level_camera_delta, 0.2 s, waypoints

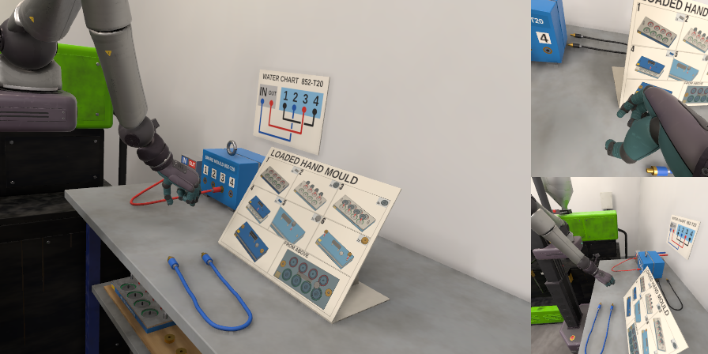R -179 346 1033, -9 93 36, 98 2 19, 25, tips 15 19 124, 15 75 125, 6 43 74, -10 40 66, -22 39 60. Base. Camera 464, 3 24 97, 99 -11 0

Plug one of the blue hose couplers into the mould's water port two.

R513500429501482500499t500500500i500499500m500500500r500500499l500500500 B500500500
